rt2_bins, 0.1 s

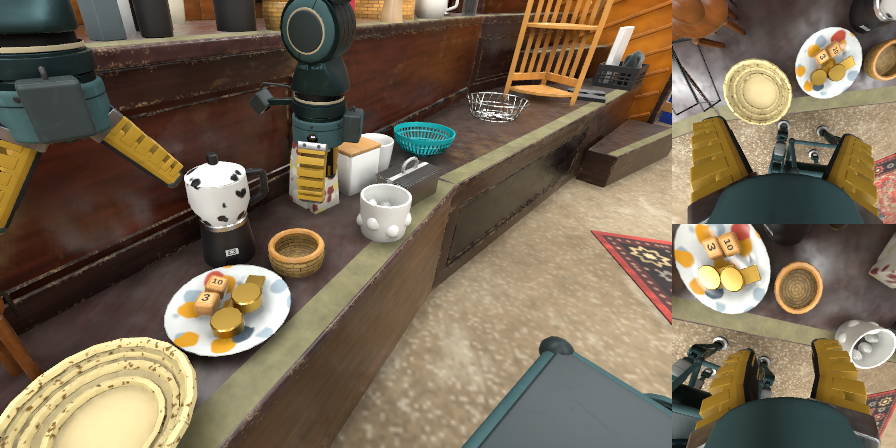R 569 -47 197, 5 -2 -100, 63 -78 5, 55. L 532 221 271, 0 0 -100, 0 -100 0, 87. Camera 198 229 422, 64 -54 -54, -63 -77 2

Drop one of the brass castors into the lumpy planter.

0 129 142 120 127 127 142 97 128 128 128 128 128 128 1
